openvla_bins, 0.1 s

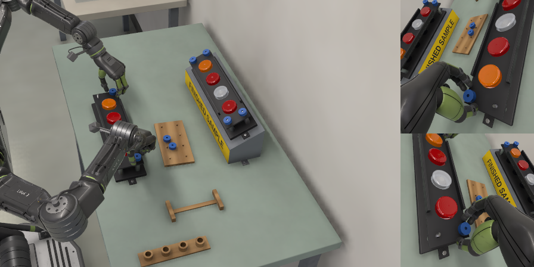R -195 70 1620, -6 71 70, 32 -65 69, 33, tips 15 22 124, 24 70 126, 6 71 125, -10 40 66, -22 39 59. L -307 -150 1839, -5 72 69, -90 -33 27, 33, tips 15 -23 124, 24 -71 126, 6 -71 125, -10 -40 66, -21 -39 59. Base. Camera 1261, 5 -72 -70

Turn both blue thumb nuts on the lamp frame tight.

128 128 128 130 108 108 87 128 128 128 128 128 128 128 128 128 128 128 128 128 128 128 128 128 128 130 108 109 88 128 128 128 128 128 128 128 128 128 128 128 128 128 128 128 128 128 128
